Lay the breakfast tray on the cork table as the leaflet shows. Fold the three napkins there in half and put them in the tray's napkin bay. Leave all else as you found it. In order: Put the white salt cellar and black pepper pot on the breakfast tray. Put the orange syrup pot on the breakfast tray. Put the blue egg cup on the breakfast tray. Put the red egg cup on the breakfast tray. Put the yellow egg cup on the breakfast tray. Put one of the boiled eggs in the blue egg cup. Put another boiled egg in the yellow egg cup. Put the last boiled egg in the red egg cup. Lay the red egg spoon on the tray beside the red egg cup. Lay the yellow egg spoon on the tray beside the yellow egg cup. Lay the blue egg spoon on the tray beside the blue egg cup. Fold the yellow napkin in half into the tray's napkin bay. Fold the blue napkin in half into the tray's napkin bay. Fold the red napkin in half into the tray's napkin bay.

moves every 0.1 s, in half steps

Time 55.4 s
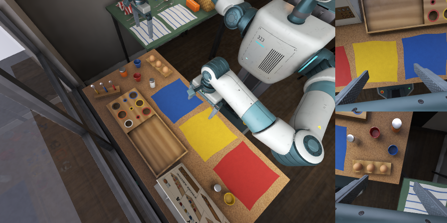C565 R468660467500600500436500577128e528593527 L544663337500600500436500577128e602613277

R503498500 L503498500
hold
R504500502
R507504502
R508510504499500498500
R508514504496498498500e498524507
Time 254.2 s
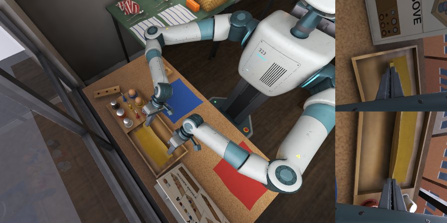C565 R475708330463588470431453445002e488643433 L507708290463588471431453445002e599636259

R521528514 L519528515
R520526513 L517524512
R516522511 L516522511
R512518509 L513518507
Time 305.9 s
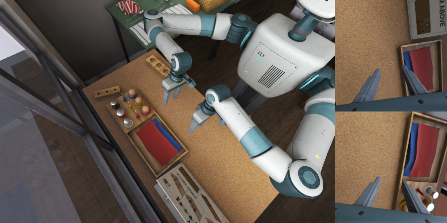C565 R508682357484598488424480439060e487627442 L540682317484598488423480439060e601621257

R521490514505500496500 L521490514504500495500
hold
hold
hold
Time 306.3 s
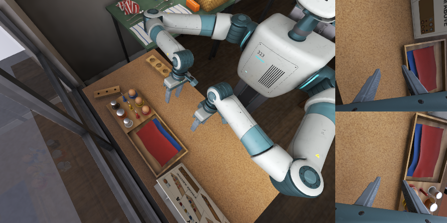C565 R510681359486598489423482438060e487626442 L542681319486598489423482439060e601621258

hold
R505496506502500499540 L510496500500500500540
R508492511500500497540 L522492499502500499540
R511484521502500496540 L539486495503500498540
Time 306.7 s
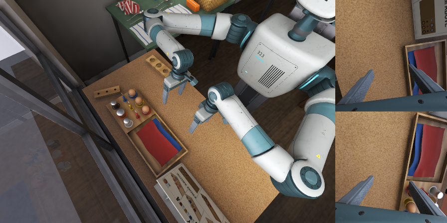C565 R511681360487599490423483438100e487626443 L544681319487599489423483439105e601621257

R516478531504500495528 L555478493505500496529
R522472541505500494500 L571472491507500492500
R524468547507500492500 L581468488508500491500
R526466551508500491500 L589468488507500490500
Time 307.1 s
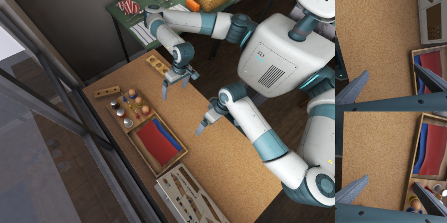C565 R514676366491599492423488438128e487624447 L555676317490599493422488438128e607619253

R527466552508500491500 L591468488507500490500
R526466553509500488500 L593466487507500490500
R526466553507500490500 L591466488507500490500
R523468550508500491500 L584468488507500490500
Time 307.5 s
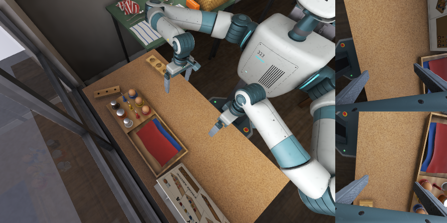C565 R517671375496600497422495437128e488621453 L570671315495600497422495438128e617617247

R523472543507500492500 L576472490506498491500
R517478532505500494500 L560478492505498494500
R513484523 L541484494504500495500
R508490514503500498500 L523490497
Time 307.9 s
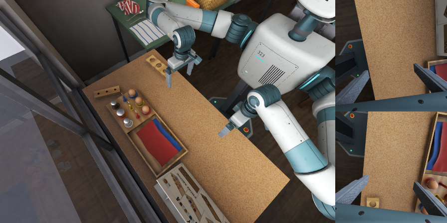C565 R520667381500600499422499437128e489619457 L579668314499600500422499437128e624615243

hold
hold
hold
hold
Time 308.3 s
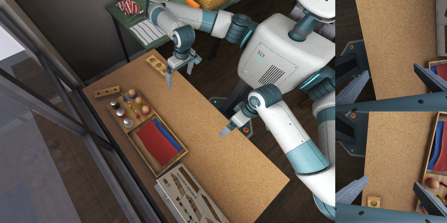C565 R520667381500600500422500437128e490619457 L580667313500600500422500438128e624615243

hold
L503500500
hold
hold
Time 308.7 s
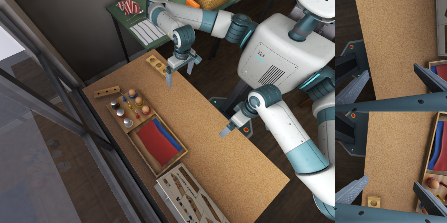C565 R520667381500600500422500437128e490619457 L580667313500600500422500438128e624615243

hold
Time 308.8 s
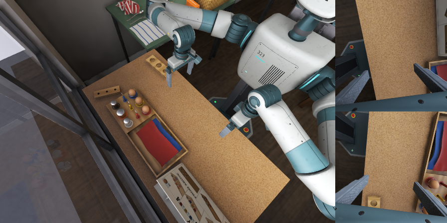C565 R520667381500600500422500437128e490619457 L580667313500600500422500438128e624615243

hold
hold
hold
hold
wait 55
done
